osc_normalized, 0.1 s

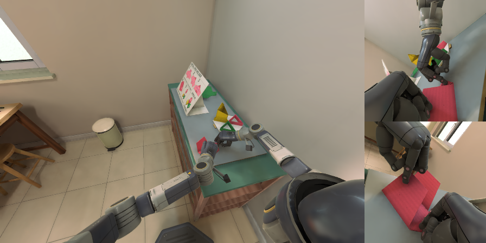R 496 -344 26, 9 25 -97, 54 80 25, 0, tips 21 44 80, 17 51 125, 6 43 74, -10 40 66, -22 38 60. L 454 -256 67, 50 -11 -86, -61 67 -43, 0, tips 21 -44 80, 18 -46 124, 6 -43 75, -10 -40 66, -22 -39 59. Base. Camera 111 -21 675, 70 -17 -70, -23 -97 0

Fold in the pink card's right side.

[0.000, 0.000, 0.000, 0.000, 0.000, 0.000, 1.00, 0.000, 0.000, 0.000, 0.000, 0.000, 0.000, 0.000, 0.000, 0.000, 0.000, 0.000, 0.000, 0.000, 0.000, 0.000, 0.035, 0.019, -0.036, 0.000, 0.000, 0.000, 1.00, 0.000, 0.000, 0.000, 0.000, 0.000, 0.000, 0.000, 0.000, 0.000, 0.000, 0.000, 0.000, 0.000, 0.000, 0.000, 0.000, 0.000, 0.000]
